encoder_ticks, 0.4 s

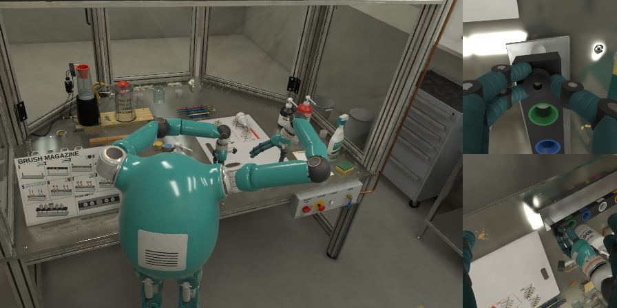R joints 74 131 -58 121 143 -83 -90, 244 -380 342, 4 41 -91, -20 90 39, 126, tips 0 -75 146, 12 74 147, -12 74 147. L joints 100 2 -79 65 -89 84 -79, 392 -176 125, 0 1 -100, -95 -32 0, 16, tips 0 17 144, 12 -16 146, -12 -17 146. Torso joints 487. Base. Camera -1133 -165 1334, 81 -3 -58, 4 -99 11
2888,3543,1383,3426,3676,1102,1029,126,0,-75,146,12,74,147,-12,74,147,3185,2071,1153,2782,1037,3007,1147,16,0,17,144,12,-16,146,-12,-17,146,487,0,0,2048

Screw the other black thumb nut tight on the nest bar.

2888,3544,1383,3426,3676,1102,1029,126,0,-75,146,12,74,147,-12,74,147,3182,2081,1153,2797,1035,3004,574,1,0,5,139,12,-5,142,-12,-6,142,487,0,0,2048
